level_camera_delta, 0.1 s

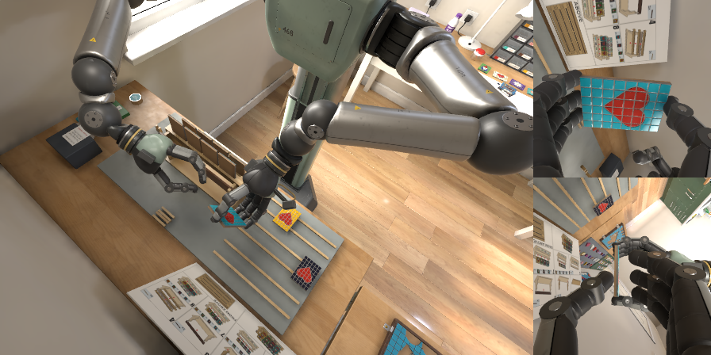R -109 555 302, 81 48 -32, 57 -54 62, 17, tips 0 -18 145, 23 16 147, 0 16 146, -23 17 146. L -20 574 224, -57 61 -55, -53 -79 -31, 83, tips 0 52 145, 23 -48 146, 0 -48 146, -23 -48 147. Base. Camera 1742, 9 86 50, 99 -11 0

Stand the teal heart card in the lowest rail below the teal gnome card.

R512494463505499491499t500500499i500500500m500500500r500500500 L501500500500500500485t500467496i500517499m500517499r500517499 B500500500
